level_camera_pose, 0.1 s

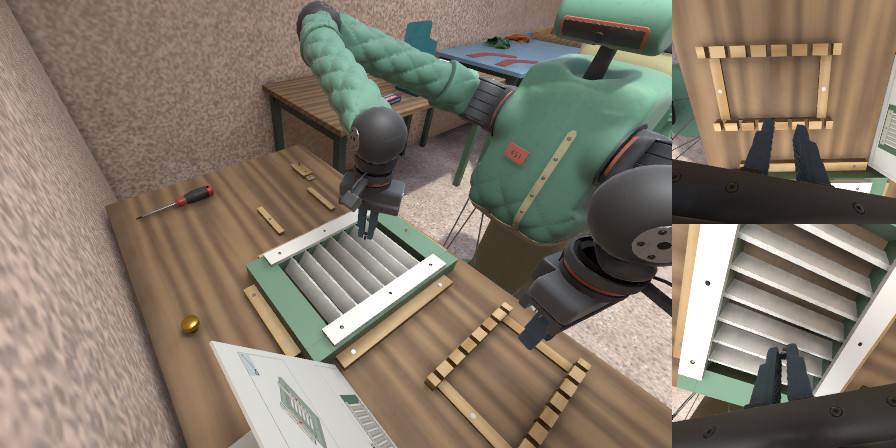R 74 423 454, 0 100 1, -96 0 29, 8. L 281 373 206, 0 100 0, -92 0 -40, 22. Camera 532, 2 67 75, 100 -3 0
R518606363500600501404500529008 L570593301500600500408500460022

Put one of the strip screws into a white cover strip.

R524606351500600501402500522000
